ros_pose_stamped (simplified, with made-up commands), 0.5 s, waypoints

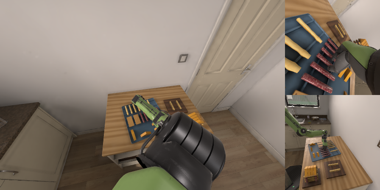R 348 -485 39, -22 17 -96, -53 -85 -3, 11, tips 15 28 125, 15 65 125, 7 44 74, -10 40 66. Base. Head -52 46. Camera 99 -64 799, 43 -55 -72, -79 -61 0
pose: {position: {x: 0.3477, y: -0.4853, z: 0.0389}, orientation: {x: -0.952, y: 0.271, z: 0.131, w: 0.053}}
gripper: {position: 0.0114}
thumb: {thumb_x: 0.0151, thumb_y: 0.0283, thumb_z: 0.1246}
index: {index_x: 0.0149, index_y: 0.0654, index_z: 0.1255}
middle: {middle_x: 0.0066, middle_y: 0.0441, middle_z: 0.0738}
ring: {ring_x: -0.0099, ring_y: 0.0403, ring_z: 0.0660}
base: {forward: 0.0000, left: 0.0000, turn_left: 0.000}
head: {pan: -0.909, tilt: 0.805}

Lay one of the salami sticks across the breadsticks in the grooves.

pose: {position: {x: 0.3476, y: -0.4853, z: 0.0239}, orientation: {x: -0.953, y: 0.270, z: 0.123, w: 0.058}}
gripper: {position: 0.0111}
thumb: {thumb_x: 0.0152, thumb_y: 0.0283, thumb_z: 0.1250}
index: {index_x: 0.0144, index_y: 0.0650, index_z: 0.1254}
middle: {middle_x: 0.0066, middle_y: 0.0441, middle_z: 0.0739}
ring: {ring_x: -0.0099, ring_y: 0.0401, ring_z: 0.0665}
